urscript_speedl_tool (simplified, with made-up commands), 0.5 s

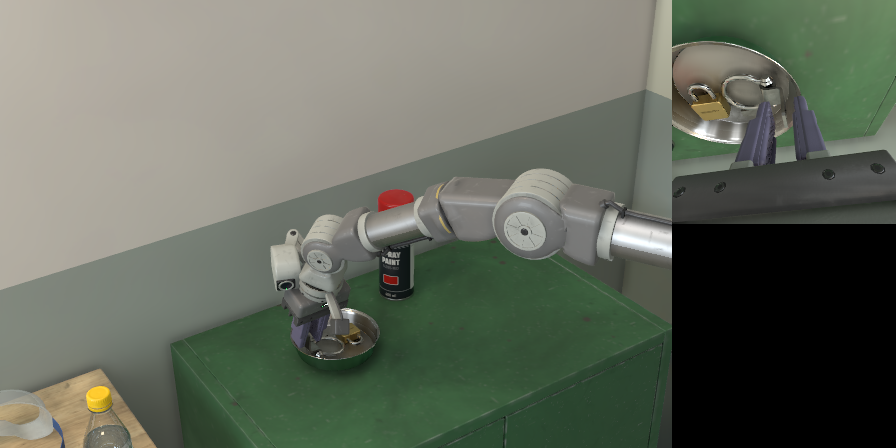R -81 990 1405, -20 93 30, -83 0 -55, 22. Camera 1053, -2 49 87, 100 3 0

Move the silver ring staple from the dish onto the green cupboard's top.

speedl(in_tool([0.000, 0.000, 0.002, 0.00, 0.00, 0.00]), a=5)
rq_move(255)
